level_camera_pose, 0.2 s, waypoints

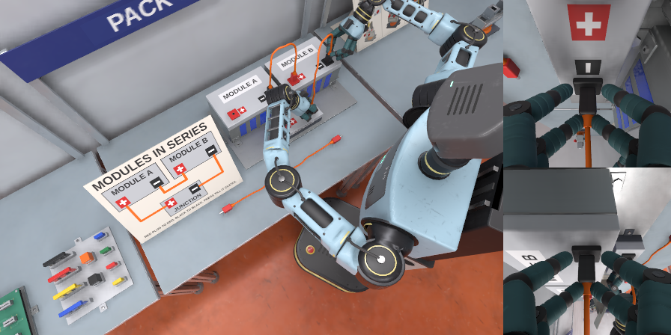R 258 845 806, -54 77 -33, 53 1 -85, 29, tips 19 -22 131, 19 22 131, -19 10 129, -19 -10 129. L 161 915 614, 52 78 34, -53 -1 85, 29, tips 19 22 131, 19 -22 131, -19 -10 128, -19 11 128. Base. Camera 1012, -5 92 38, 100 6 0
R565711451446577467553501415029t500500500i500500500m500500500r500500500 L540729403552578534447499585029t500500500i500500500m500500500r500500500 B500500500

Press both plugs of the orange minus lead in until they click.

R565713452448578467553500415028m500482492r500518492 L540730403552579532447500585029m500517491r500481491
